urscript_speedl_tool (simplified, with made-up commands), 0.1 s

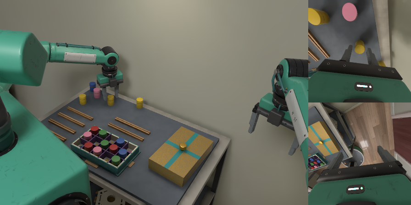R 354 542 611, 0 100 0, 72 0 -70, 110. L -165 796 1156, 0 100 0, 87 0 49, 46. Base. Camera 858, 3 58 82, 100 -5 0

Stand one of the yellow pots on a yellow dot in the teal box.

right: speedl(in_tool([0.000, 0.000, 0.000, 0.00, 0.00, 0.00]), a=5)
right: rq_move(0)
left: speedl(in_tool([-0.001, 0.001, 0.000, 0.06, 0.06, 0.00]), a=5)
left: rq_move(199)
set_base([0.000, 0.000, 0.00])
